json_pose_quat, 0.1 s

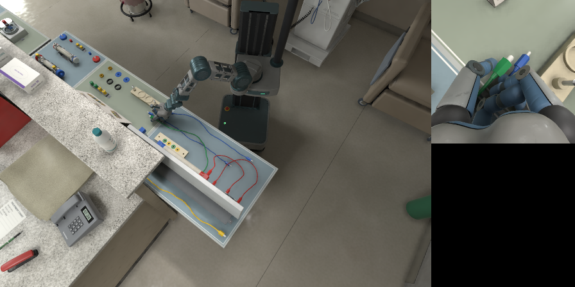R 395 -595 797, 10 -66 -75, -88 29 -38, 9, tips 0 -27 165, -17 0 125, 0 1 146, 23 0 95. Base. Camera 1176 -28 2247, -40 -9 -91, -15 99 -3
{"arm": {"position": [0.395, -0.595, 0.797], "rotation": [0.141, 0.498, -0.791, 0.326], "gripper": 0.009, "thumb": [0.000, -0.027, 0.165], "index": [-0.017, 0.000, 0.125], "middle": [0.000, 0.001, 0.146], "ring": [0.023, 0.000, 0.095]}, "base": [0.000, 0.000, 0.000]}

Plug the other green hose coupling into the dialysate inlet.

{"arm": {"position": [0.399, -0.593, 0.830], "rotation": [0.139, 0.507, -0.787, 0.323], "gripper": 0.000, "thumb": [0.000, 0.006, 0.150], "index": [-0.020, 0.000, 0.121], "middle": [0.000, -0.017, 0.133], "ring": [0.023, 0.000, 0.099]}}
